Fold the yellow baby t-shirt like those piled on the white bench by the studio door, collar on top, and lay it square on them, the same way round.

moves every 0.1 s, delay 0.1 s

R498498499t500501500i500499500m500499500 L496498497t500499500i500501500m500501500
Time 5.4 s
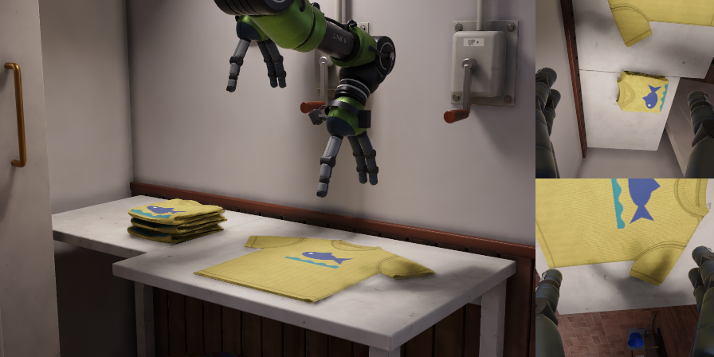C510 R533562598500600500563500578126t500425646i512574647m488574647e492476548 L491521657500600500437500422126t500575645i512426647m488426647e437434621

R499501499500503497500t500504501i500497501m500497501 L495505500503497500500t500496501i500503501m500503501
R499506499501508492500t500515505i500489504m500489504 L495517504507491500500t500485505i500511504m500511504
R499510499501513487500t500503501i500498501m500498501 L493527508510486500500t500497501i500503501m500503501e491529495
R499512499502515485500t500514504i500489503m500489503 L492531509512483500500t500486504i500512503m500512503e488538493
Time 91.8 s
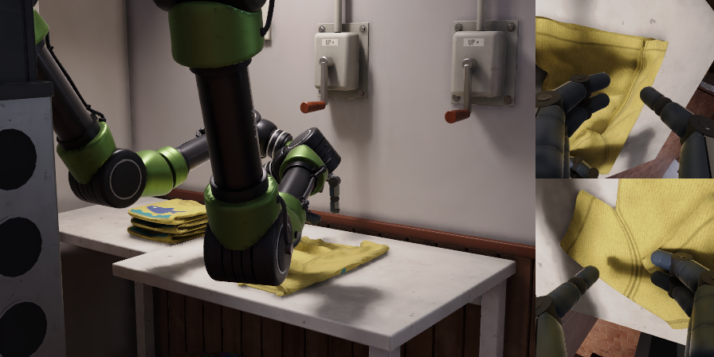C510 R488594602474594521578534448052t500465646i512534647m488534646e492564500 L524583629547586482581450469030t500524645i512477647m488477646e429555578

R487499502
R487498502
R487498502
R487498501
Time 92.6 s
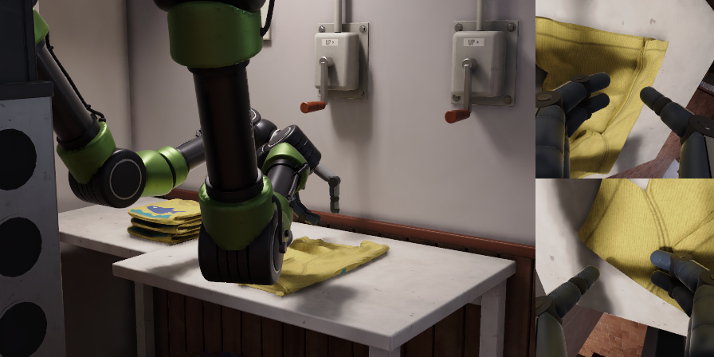C510 R480592604474594521578534448051t500466646i512533647m488534646e490564500 L524583629547586482581450469030t500524645i512477647m488477646e429555578

R498486499t500503500i500497500m500497500
R498485499t500510498i500493499m500492499
R498486499t500499501i500500501m500499501
R498490499i500501500
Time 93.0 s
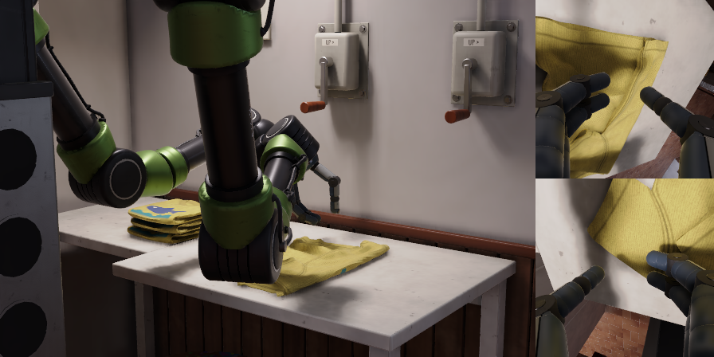C510 R479588604474594522578534448039t500472645i512529646m488529646e490564501 L524583629547586482581450469030t500524645i512477647m488477646e429555578

Rm500502500
Ri500501500
Rt500499500
R500499499
hold
R503498497499501500500t500501500i500499500 L496498500501500501500
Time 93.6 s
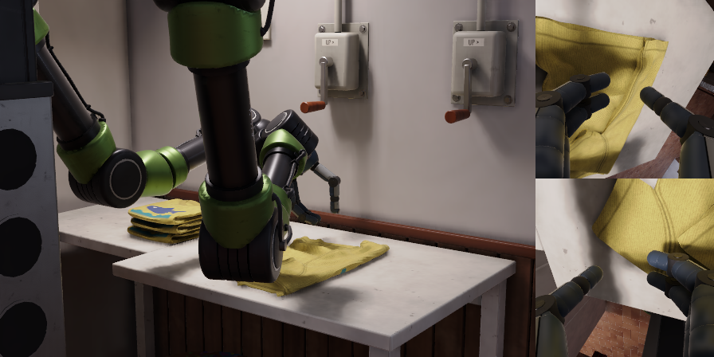C510 R479586604473594521578534448045t500469646i512531647m488530646e490564501 L524583629547586482581450469030t500524645i512477647m488477646e429555578

R509497495498502499500 L489496502502500503500
R514495492497504498500t500503499i500498500m500498500 L483494505502501505500t500499500
R517495490496505497500t500508498i500494499m500494499 L479493506503501507500
R517495490496505497500t500504499i500498500m500498500 L478493508503501507500
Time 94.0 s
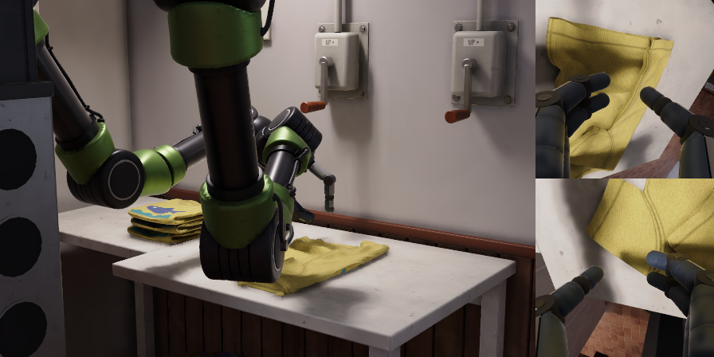C510 R482585602475595520577532445042t500470645i512529647m488529646e490564501 L521582630544588483582453468030t500524645i512477647m488477646e428555578

R518494490496505497500t500510498i500493499m500493499 L479493507503501507500
R518494490496505497500t500497501i500501501m500501501 L479493507503501507500
R518494490496505497500 L479492507503501508500
R518495490496505496500t500495502i500502501m500502501 L478492508503501508500
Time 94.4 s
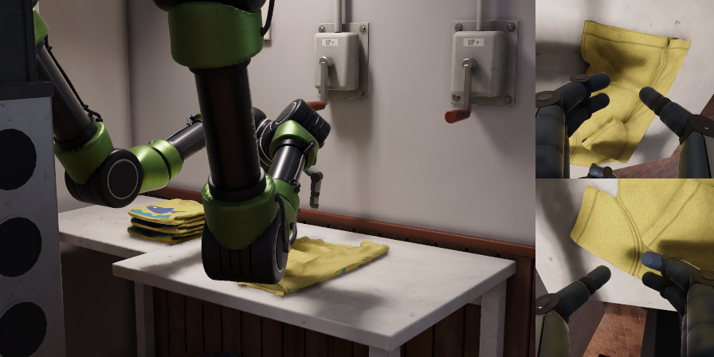C510 R488584599480596517575527439033t500476644i512525646m488525646e491564501 L513580633536592486585461465029t500523645i512477647m488477646e427555579

R517495490495504496500 L478492507503501507500
R518495490495504497500t500503499i500497499m500498499 L478493507503501507500i500501500m500501500
R518494491496505497500t500501500i500499500m500499500 L478493507503501507500
R518495496496505497500t500503499i500497499m500498499 L478494505503501508500
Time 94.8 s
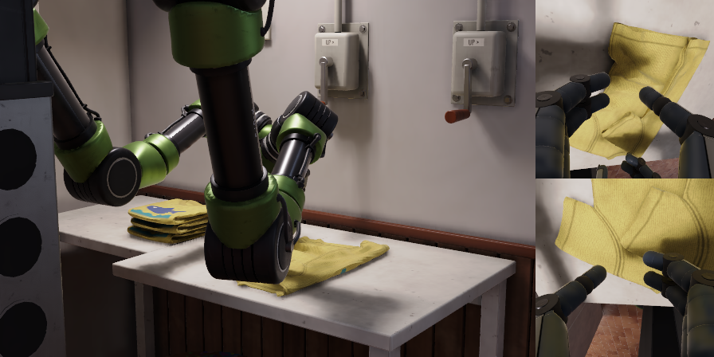C510 R494582596484598513573520434036t500473645i512526647m488526646e492564501 L506578635528595489588470463029t500523645i512477647m488478646e426555581

R517496504496505496500t500507498i500494499m500494499 L477495501503501508500
R517497512496505496500t500503500i500497500m500498500 L476498497504501508500t500499500
R517497517496506495500t500509497i500492498m500492498 L475499496504501508500
R518497519496506495500t500498502i500501501m500501501 L474499495504501508500
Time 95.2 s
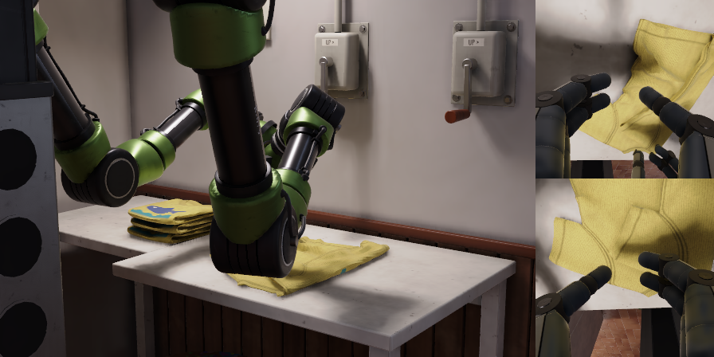C510 R500581598489599509569514429027t500478644i512522646m488523646e494563504 L498576636520598492590479461028t500523645i512478647m488478646e425555581

R517497520496505495500m500501501 L474499495503501509500
R517498520496505496500t500496502i500503501m500502501 L474499495503501509500i500501500
R517498520496505496500 L475499495504501509500
R517498519496506495500m500499500 L475499495504501509500
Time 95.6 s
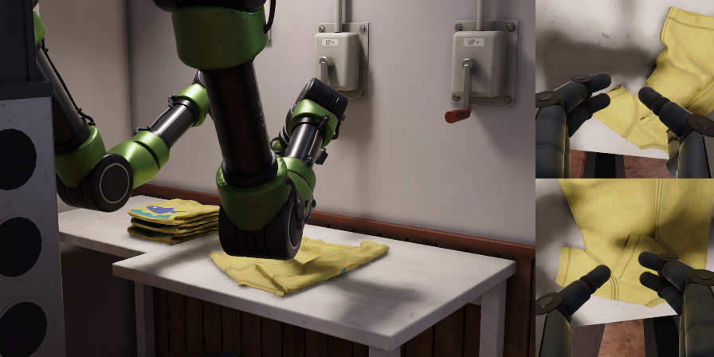C510 R506581605494600504565507425028t500477646i512522647m488522646e496559511 L489576635510599496591489460027t500522645i512478647m488478646e423557579

R517497519496506495500 L474499495504501508500
R514498521497505496500t500503499i500498500m500499500 L477500493503502507500t500498500i500502500m500501500
R510500526t500501500i500499500 L482502490t500494499i500505499m500505499
R505502530500503499500t500503500i500498500m500499500 L488504487501502502500t500500501i500500499m500501500
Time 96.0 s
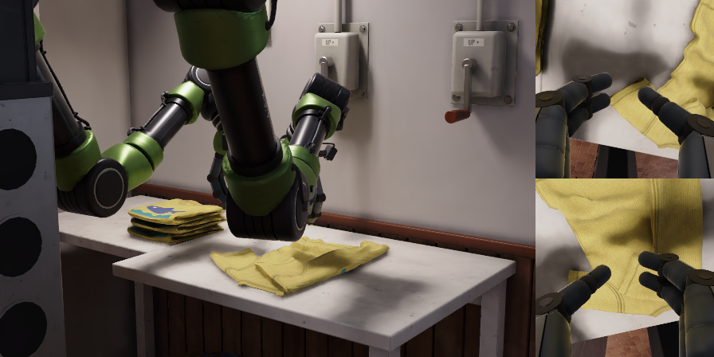C510 R511580612499600500560501420027t500478645i512521647m488521646e498554519 L481576633501600500591499458025t500522645i512480647m488479646e421558576

R502502532t500507498i500495499m500494499 L491505485500502501500t500501500i500499500
R501502533500503499500t500502500i500498500m500499500 L492505485500503500500
R501502533t500498500i500500501 L491505484500503500500t500501500
R501502533500503500500t500497501i500501500 L491505485500503500500
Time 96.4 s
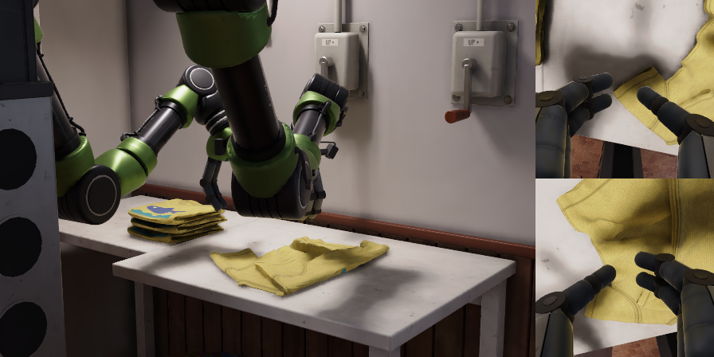C510 R512581623500600499558500419020t500482645i512518646m488519646e499549527 L478578629500600500590500456024t500521645i512480646m488480646e419561573

R501503533i500501500 L491505484
R501503533501503500500i500499500m500500501 L492505485500502500500
R501503533m500499500 L491506484500502500500
R501501527501502500500m500499500 L493505487500502500500
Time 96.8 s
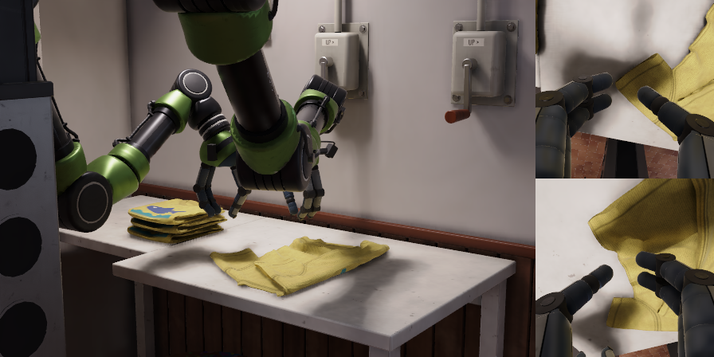C510 R513583634500600499556499417023t500479645i512519647m488520647e501540536 L475580624500600501588500453025t500522645i512480646m488480646e416563568

R501500517
hold
L500499498
Ri500501500
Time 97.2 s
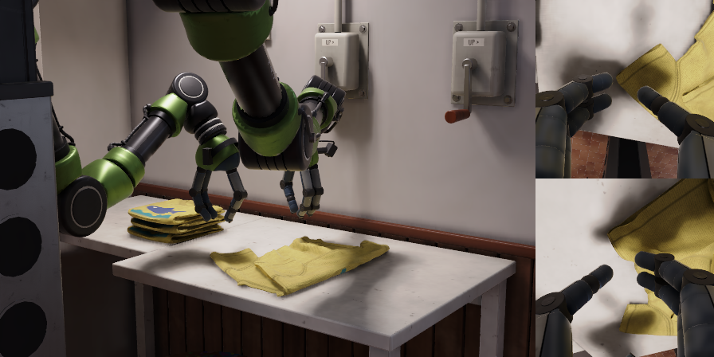C510 R513583641500600499555500416023t500479645i512518647m488519647e501534542 L473581622500600500588500452025t500522645i512480646m488480646e414564566

hold
R500500499 L500500499500501500500t500501500i500499500m500499500
R500504500 L500505498500502500500
R500509501501499500500 L501512497500503500500t500502500i500497500m500497500
R500512502501498499500 L501517497500504500500t500502500i500498500m500498500
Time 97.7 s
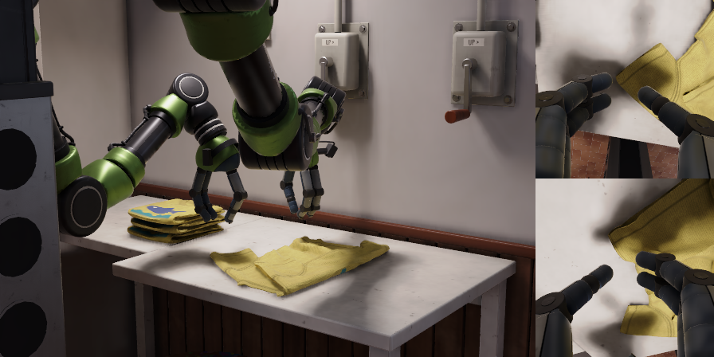C510 R513584641500600500555500416023t500479645i512519647m488519647e501534542 L473582622500600500587500451026t500522645i512479646m488479646e414564566

R501513503 L501518497500505501500t500503500i500497500m500497500
R501514504501498500500 L501518497500505501500
R501514504500498500500 L501518496500505500500
R501514502 L501517497500504500500
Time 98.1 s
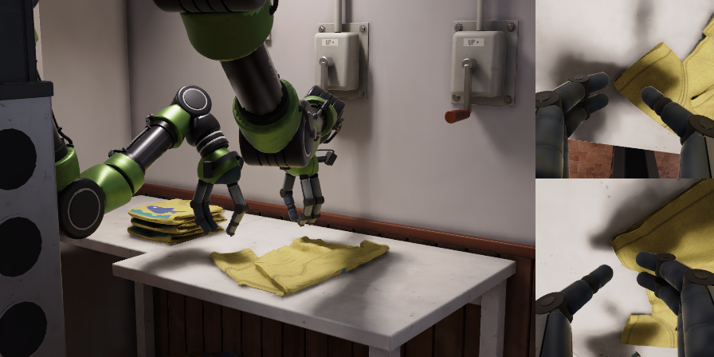C510 R513589642500600500557500418023t500479645i512519647m488519647e501532543 L474589621499600500584500446032t500525645i512476646m488476646e414564564

R500514500 L500516498500503500500
R500513499 L500514499500502500500
R500513499 L500513499
R500509499501500500500 L500509499500501500500
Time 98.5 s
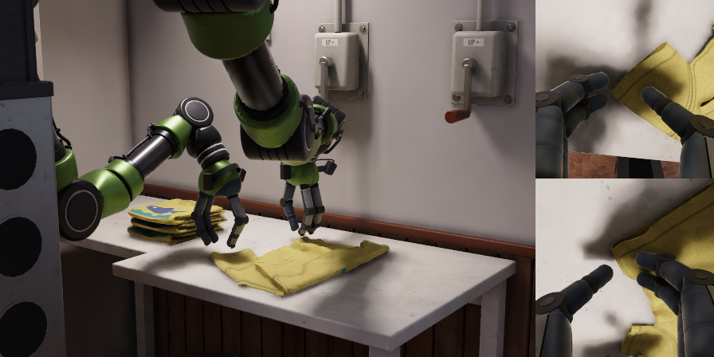C510 R513594643500600500557500418023t500479645i512519647m488519647e502530545 L474594621500600500582500443033t500526645i512476647m488476646e413565563

L500505499
hold
hold
R500499498
hold
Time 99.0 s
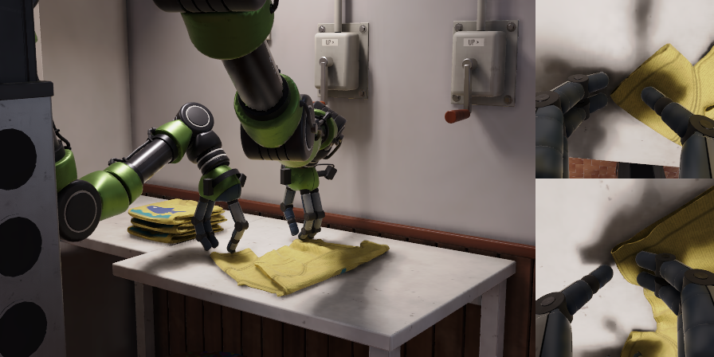C510 R513596643500600501557500418023t500479645i512519647m488519647e502530545 L474596621500600500582500443033t500526645i512476647m488476646e413565563

R500500498
R500501498 L500501498
R500502498 L500502498
R500502499 L500503499
R500502499 L500503499
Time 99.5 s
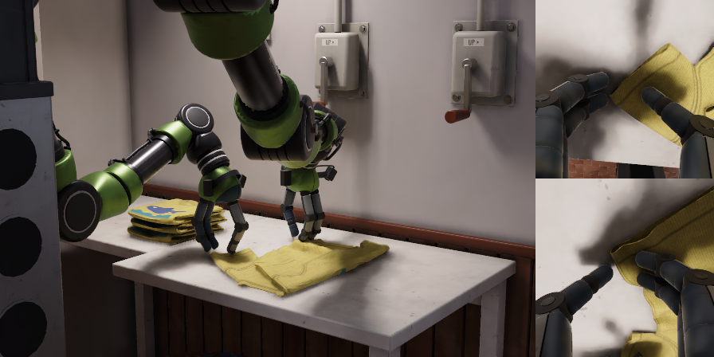C510 R513596643500600501557500418023t500479645i512519647m488519647e502530545 L474597620500600500582500443033t500526645i512476647m488476646e412565562

R500502499 L500503499
R499503498 L500503499
R499503498 L500503499
R500503498 L500502499
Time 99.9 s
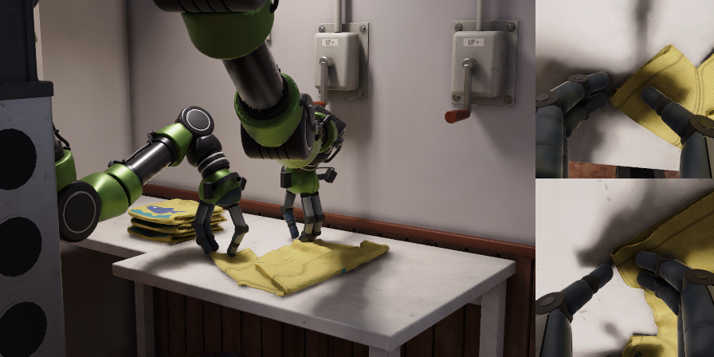C510 R513598643500600501557500418023t500479645i512519647m488519647e502530545 L474598621500600500582500443033t500526645i512476647m488476646e412565562

R500503498 L500502499
R500503499 L500503499
R500503499 L500503499
R500503498 L500503498t500495499i500503499m500503499
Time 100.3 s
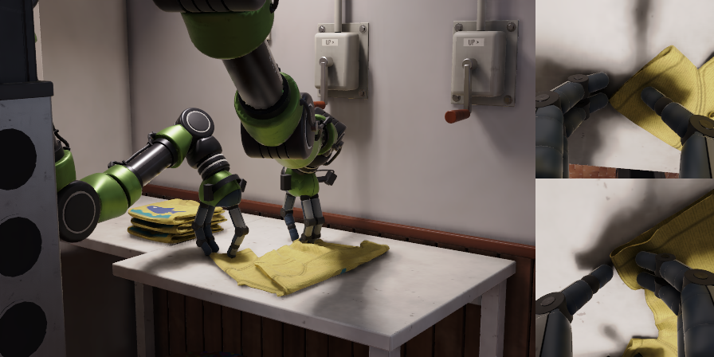C510 R513599643500600501557500418023t500479645i512519647m488519646e502530545 L474599621500600500582500443032t500525645i512476647m488476646e412565562

R500503498 L501503498t500485495i500511497m500511497
L502503498t500475489i500520493m500520493
L502502498t500468483i500527489m500526489
L503500497t500475487i500522491m500522491
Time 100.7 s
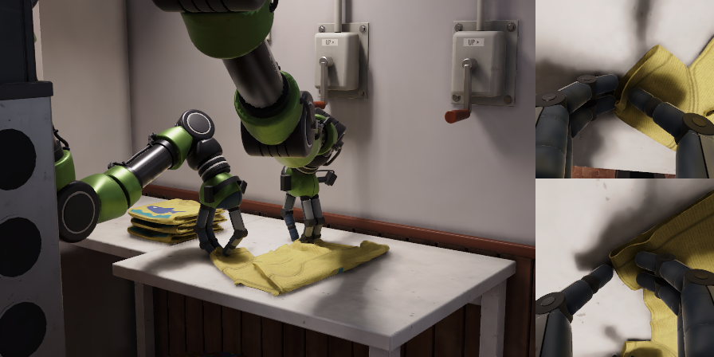C510 R514599643500600501557500418023t500479645i512519646m488519646e502529545 L474600620500600500582500443001t500507638i512489642m488489642e412565562

Rm500501501 L503500497t500488495i500512496m500513496
R500502497t500503499i500498500m500499500 L503501497t500492498i500508498m500511497
R501502496t500514495i500490497m500491497 L503502498t500494500i500507499m500509498
R502502495t500501500i500499500m500500501 L503503497t500493498i500508498m500510497
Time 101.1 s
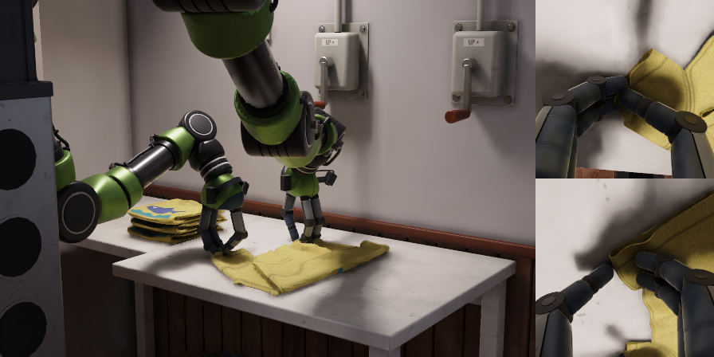C510 R514599643500600501557500418020t500481645i512518646m488518646e502529545 L475600620500600500582500443000t500502638i512494642m488492643e412565561

R502501495t500510496i500492497m500492497 Lt500495499i500507498m500509497
R502501495t500519490i500484493m500483493 L503503497t500486492i500515493m500517492
R503502494t500530481i500476488m500476488 L503503497t500481488i500519490m500521490
Rt500523486m500480491 L503502496m500522490
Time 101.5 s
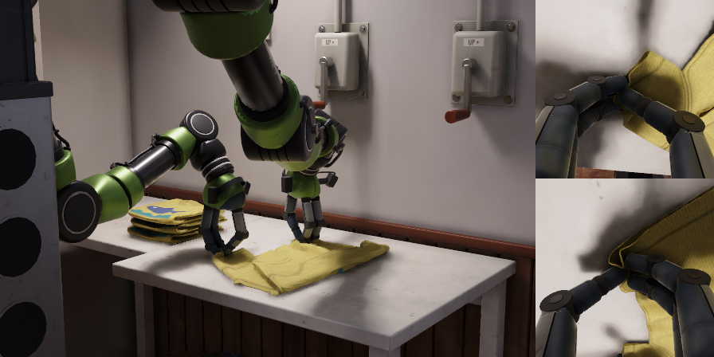C510 R514600642500600501557500418000t500495639i512508642m488507642e502531544 L476600619499600500582500443000t500502639i512494643m488491643e413565562

R502501497i500481491 Li500519490
Lt500481488
R500502498m500483492 L500502498t500480487m500521489
Rt500520488i500481491 Li500520489
Rt500521487m500483491
hold
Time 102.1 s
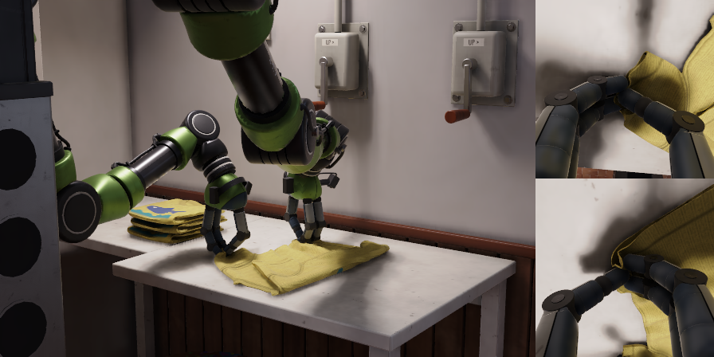C510 R515600641500600501557501418000t500496639i512507643m488505642e502532543 L477600619499600500582500443000t500502639i512494643m488492644e413565561

Ri500480490m500482491
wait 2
R502501501500501501500 L501499497
R503500504501502501500 L503497496
R505498506502502501500 L504494495
R505497507502503502500t500522486 L504492495m500521489
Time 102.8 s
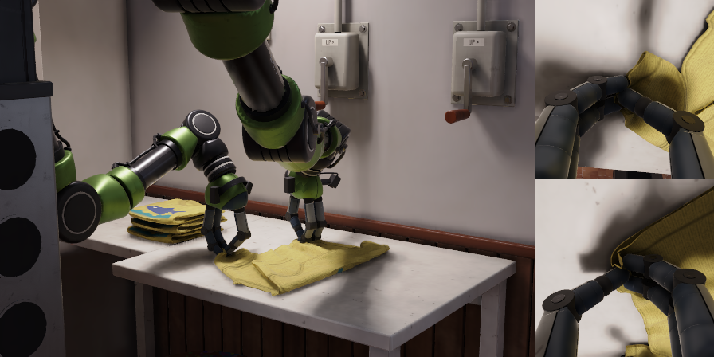C510 R515600642500600501556501417000t500496639i512506643m488505643e503531544 L477599618499600500582500443000t500502639i512494643m488492644e413565561

R504496507503503502500 L504490495
R504495507503503502500m500482490 L504490495500500499500
R504494507503503501500 L504490495
R504494507502502502500 L504491495
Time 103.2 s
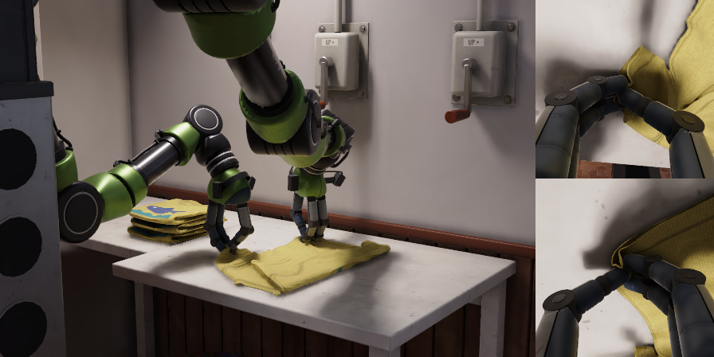C510 R517599645497600504554505416000t500496640i512507643m488505643e504528545 L479597617500600500582500443000t500502639i512494643m488493644e413565561

R504495506503502502500 L506491493
R504496505503502502500 L509492491
R504496504504502502500 L511492490
R504495504504502502500 L511492489
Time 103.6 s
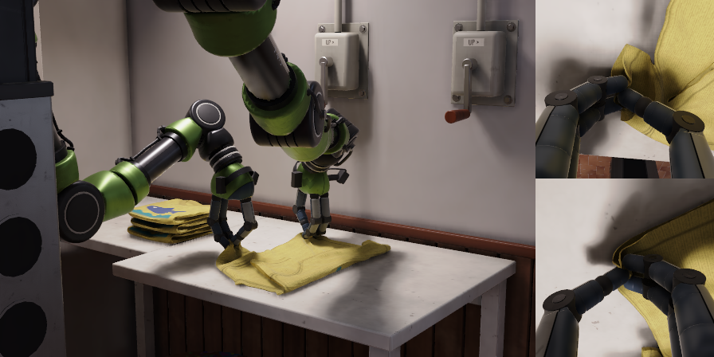C510 R518598648495600507551508415000t500496640i512507643m488505643e505526547 L481594615500600500582500443000t500502639i512494643m488493644e414565561

R503495503504501502500 L511492489
R503496504504501502500 L511493489
R503496504505502502500 L511493489
R503496504504502502500 L510493490m500521489
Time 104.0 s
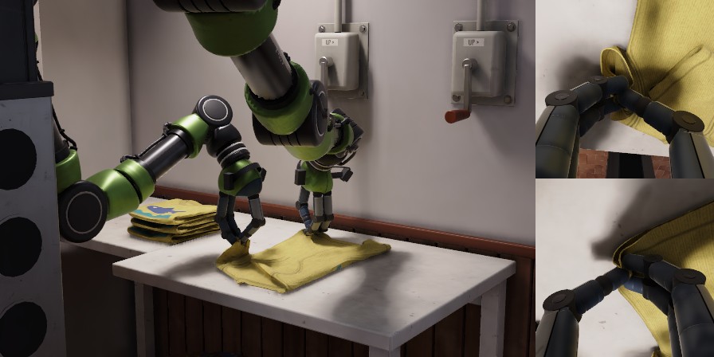C510 R519596650493599512550513414000t500496640i512507643m488505643e507525547 L485592611500600500582500443000t500502639i512495643m488493644e416565561

R502497501503501502500 L507495492
R501497500 L504497495
hold
hold
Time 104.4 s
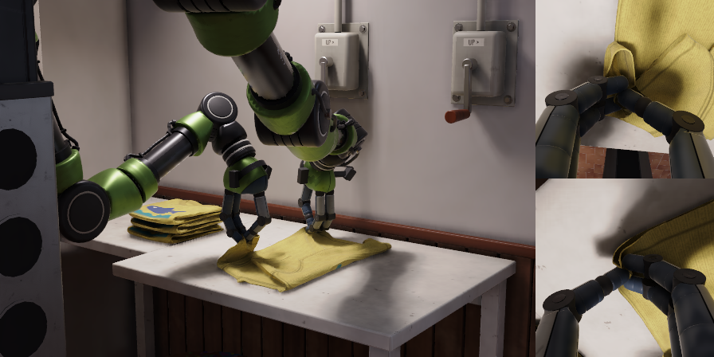C510 R520596651491599515548517414000t500496640i512507643m488505643e507525547 L487590609500600500582500443000t500502639i512495643m488493644e417565561

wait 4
R499498497
hold
hold
hold
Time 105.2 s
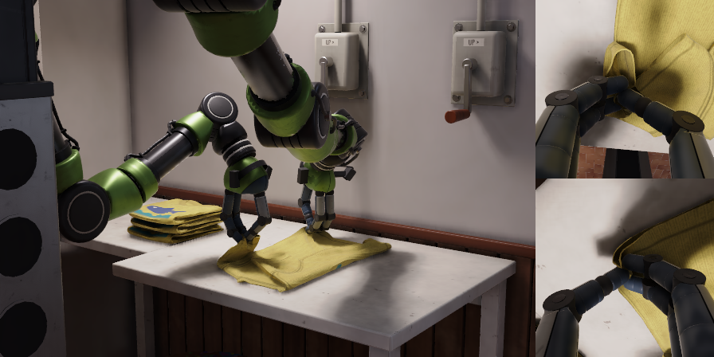C510 R520596651491599515548517414000t500496640i512507643m488505643e507526546 L487590609500600500582500443000t500502639i512495643m488493644e417565561

hold
R502498497502500501500 L504498497
R504497495505500502500 L509498494
R506497493507500504500 L513497492
R506496492508500504500 L514497491
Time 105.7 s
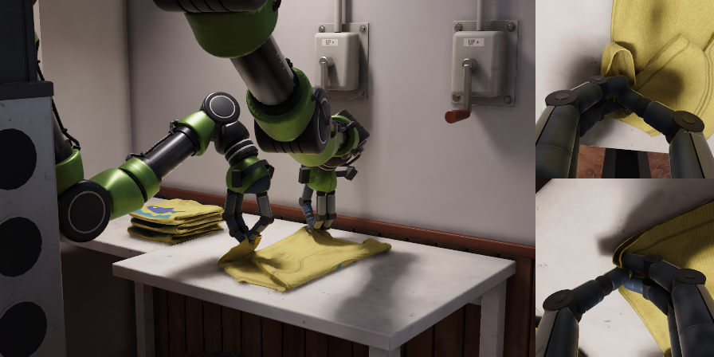C510 R521595650490598518548520415000t500496640i512507643m488505643e508528545 L489590608500600500582500443000t500502639i512495643m488493644e417564561

R507496492508500504500 L514497492
R506496493508500504500 L513498491
R506496493507500504500 L513498492
R506496493507500504500 L513498491
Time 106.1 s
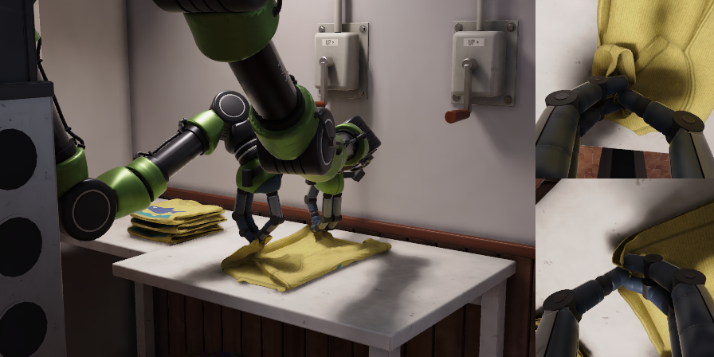C510 R523594648485595527547530417000t500496640i512507643m488505643e509535539 L494589606500600500582500443000t500502639i512495643m488493644e419564561

R506495493507500504500 L514497491501500500500
R507497492508500504500 L514497492
R507498492508500505500 L513499491
R507501492508500505500 L512502491
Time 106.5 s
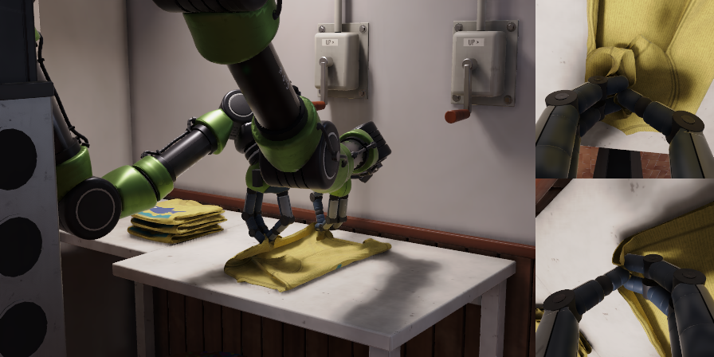C510 R525593647481592534545539420000t500496640i512507643m488505643e510539534 L498589603500600500582500443000t500502639i512495643m488493644e422563561

R508502492508499505500 L512504491
R509502491508499504500t500522486 L512505492
R509502491508499504500 L512505492
R508502492508499504500i500479489 L512505492
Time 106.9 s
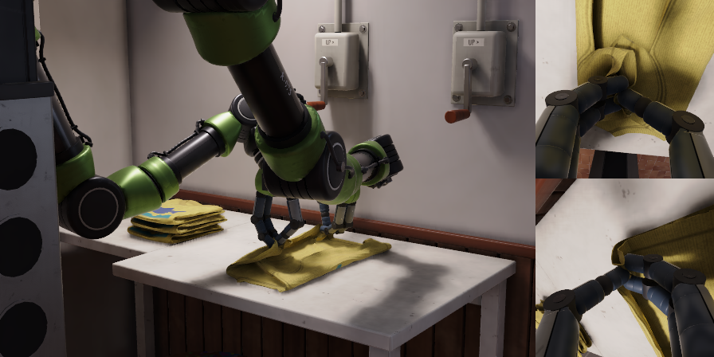C510 R528594644476587542543549424000t500496640i512507643m488505643e511542530 L502590601500600500582500443000t500502639i512495643m488493644e423563561

R507503493507499504500 L511505492
R505504493507499504500m500481490 L509505493
R505503494507499504500 L507505494
R504503495506499504500 L506505495
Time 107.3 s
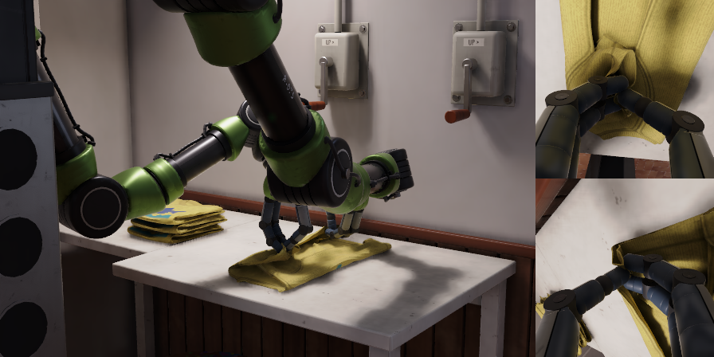C510 R530595642471582549542557429000t500496640i512507643m488505643e513544527 L506592599500600500582500443000t500502639i512495643m488493644e425563560

R503502496505499503500 L504503496
hold
hold
hold
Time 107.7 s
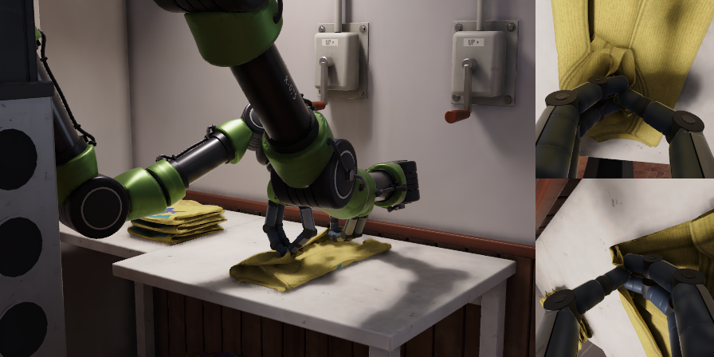C510 R531596642468579553540562433000t500496640i512507644m488505643e514544526 L508593597500600500582500443000t500502639i512495643m488493644e425562560

hold
hold
hold
R499499500
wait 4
R501499498 L501501498
R502499497 L502502497
R504499496 L503502496
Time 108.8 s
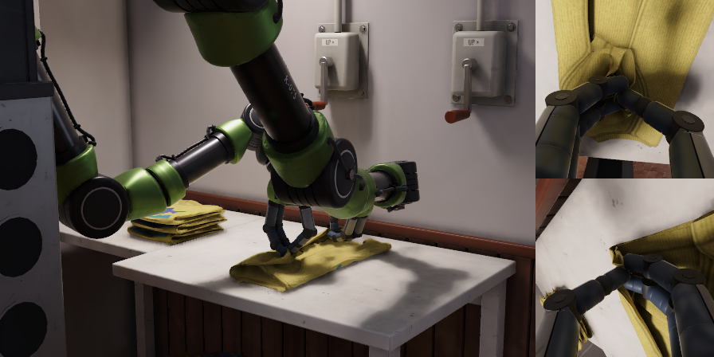C510 R531596642468579553540562433000t500496640i512507644m488505643e515544526 L508593597500600500582500443000t500502639i512495643m488493644e425563560

R504499495 L503502496
R504499495 L503502496
R504500495 L503502496t500481488i500519490
R503499497t500522487i500480490m500482490 Lt500482489m500520490
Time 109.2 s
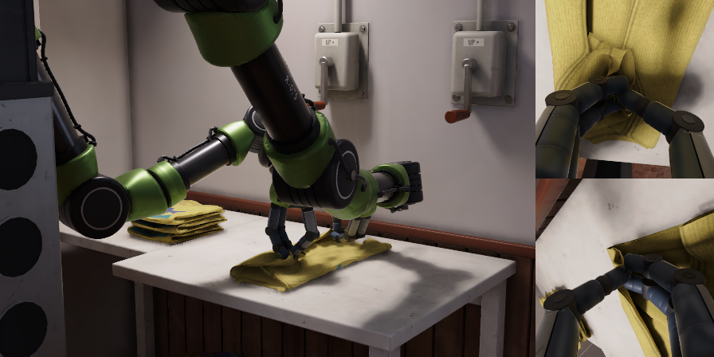C510 R533596641468578553540562433000t500496640i512507644m488505643e515544526 L509594596500600501582500443000t500502639i512495643m488493644e426562559

Rt500520489i500482491m500484492 L502500497i500518491
R500497499t500515492i500486493m500488494 Lt500488494i500512494m500514493
R499497500t500512494i500487495m500489495 L502499498t500503502i500499500m500502499
Rt500507497i500492497m500494497 L502499498t500513506i500491503m500493502
